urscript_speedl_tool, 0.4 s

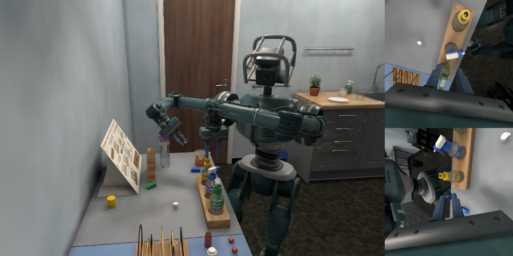R -40 513 1258, 69 71 -13, -71 62 -34, 14. L 88 498 1083, -1 100 1, 98 1 19, 36. Base. Camera 753, 0 33 94, 100 -1 0

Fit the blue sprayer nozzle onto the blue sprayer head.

speedl(in_tool([0.178, 0.110, 0.068, 0.31, -0.04, -1.35]), a=5) # right
rq_move(254) # right
speedl(in_tool([0.030, 0.000, 0.015, -0.01, 0.00, 1.43]), a=5) # left
rq_move(173) # left
set_base([0.000, 0.000, 0.000])
